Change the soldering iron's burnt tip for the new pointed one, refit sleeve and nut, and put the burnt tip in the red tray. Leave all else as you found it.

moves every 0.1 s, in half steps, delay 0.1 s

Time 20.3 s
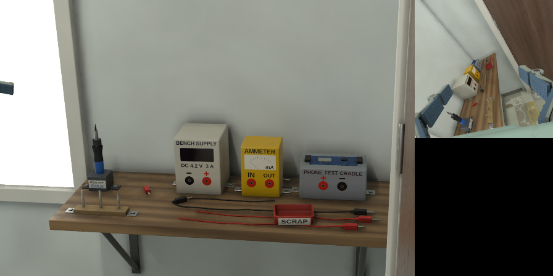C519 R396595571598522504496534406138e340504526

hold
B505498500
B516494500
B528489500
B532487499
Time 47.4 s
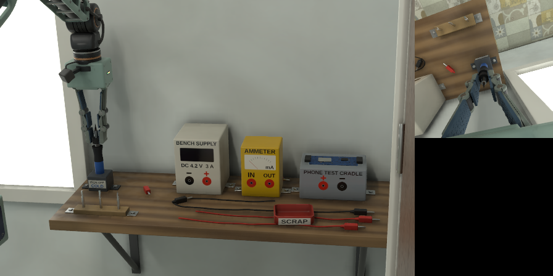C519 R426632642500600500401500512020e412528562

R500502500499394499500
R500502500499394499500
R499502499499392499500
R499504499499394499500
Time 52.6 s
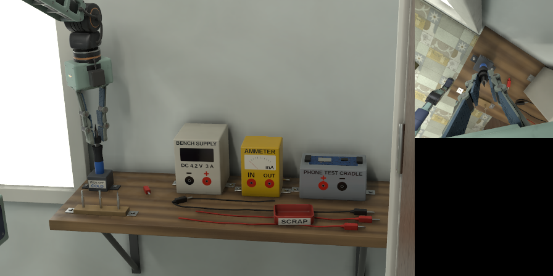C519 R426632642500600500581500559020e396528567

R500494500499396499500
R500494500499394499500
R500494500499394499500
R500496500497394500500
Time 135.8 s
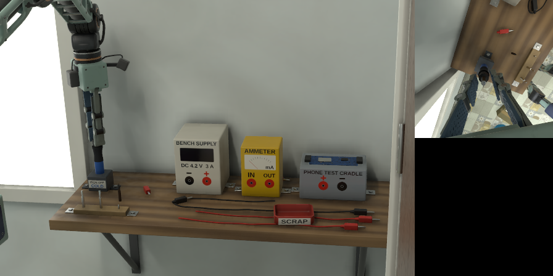C519 R426632642500600500553500415030e421530560

R500500500500438500500
R501500499500474500482
R500500500500492500500
R499500501500504500500
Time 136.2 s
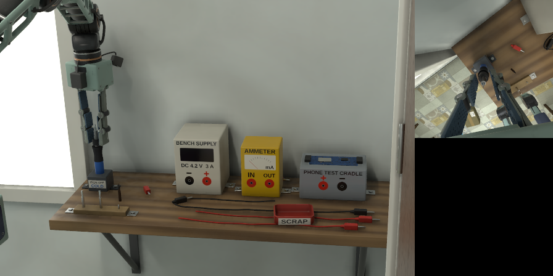C519 R426632642500600500586500449030e424532559

R500500500500542500500
R500500500501582501500
R500500500501600501500
R500500500501602501500
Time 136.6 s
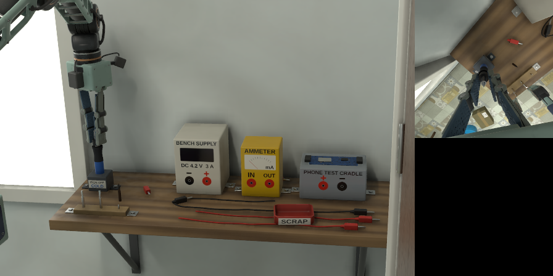C519 R426632642500600500568500426020e422531560

R500500500500604500500
R500498500500604500500
R500498500500604500500
R500498500500602500500
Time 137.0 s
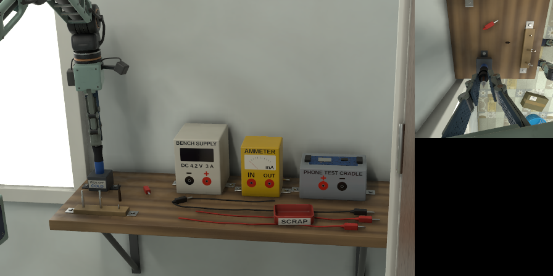C519 R426633642500600500496500400020e417529561

R500498500501602501500
R500498500501604501500
R500498500500604500500
R500498500500604500500
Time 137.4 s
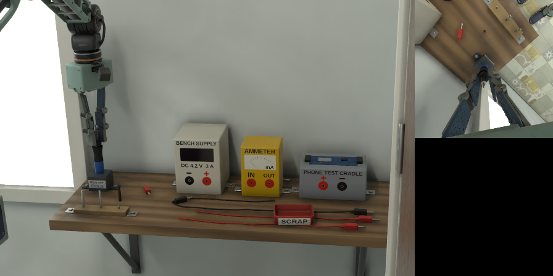C519 R426633642499600500427500431020e413528563

R500498500500604500500
R500498500500602500500
R500498500503604500500
R500496500503604500500
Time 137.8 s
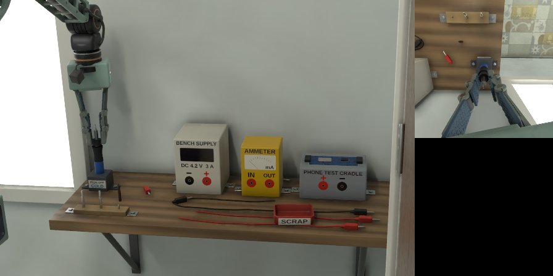C519 R426633642500600500400500502020e407528564

R500496500501602501500
R500496500501602501500
R500496500501604501500
R500496500501602501500
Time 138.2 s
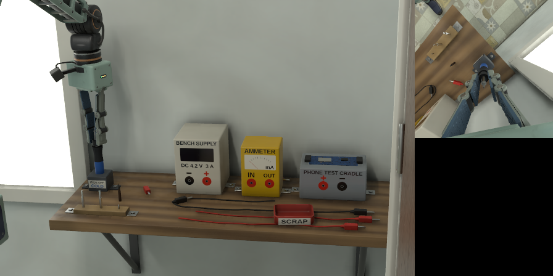C519 R426633642500600500431500572020e402528565

R500496500500604500500
R500496500501602499500
R500496500503602500500
R500496500503602500500
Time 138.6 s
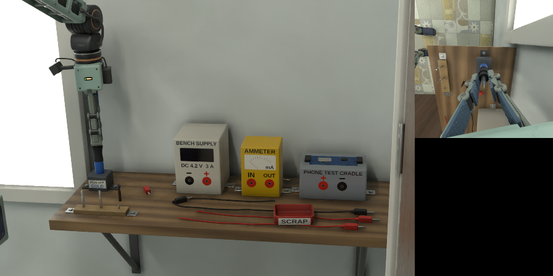C519 R426633642500600500501500600020e397529567

R499496501501588499500
R499496501501576499500
R499496501503570500500
R500496500501566501500
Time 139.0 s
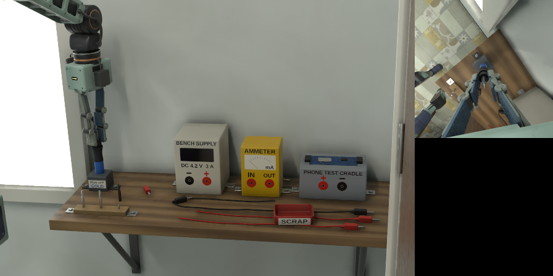C519 R426633642500600500563500578021e393530568

R500496500500542500500
hold
hold
hold
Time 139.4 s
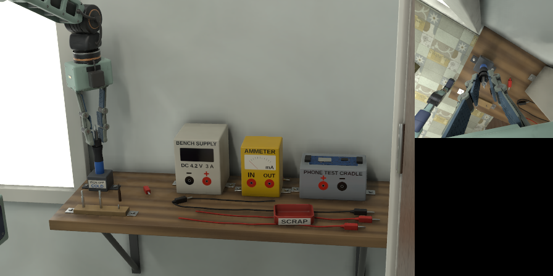C519 R426633642500600500584500554020e391531569

R501498499500510500500
R501498499501522501500
R500498500500528500500
R500498500500528500500
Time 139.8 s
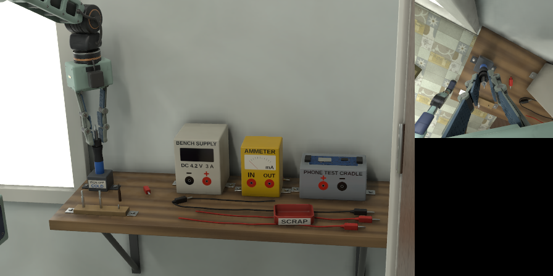C519 R426633642500600500588500547021e391531569

R500498500501518499500
hold
R500498500500502500500
hold
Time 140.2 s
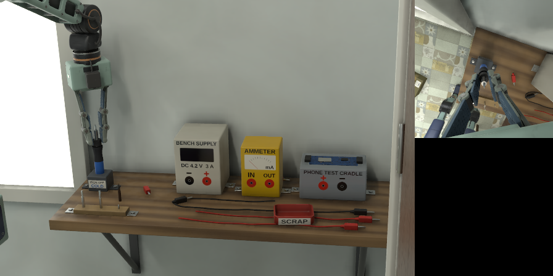C519 R426633642500600500593500536021e390531569

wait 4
R500500500
hold
hold
R500500500500502500510
hold
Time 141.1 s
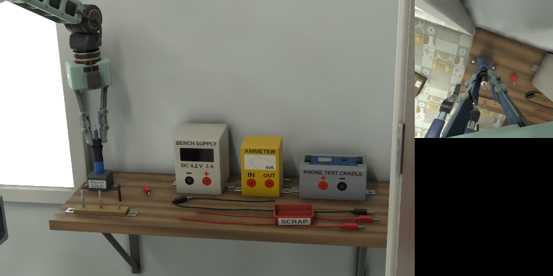C519 R426633642500600500593500536021e390531569

R499500499500500500500
hold
R500500500
hold
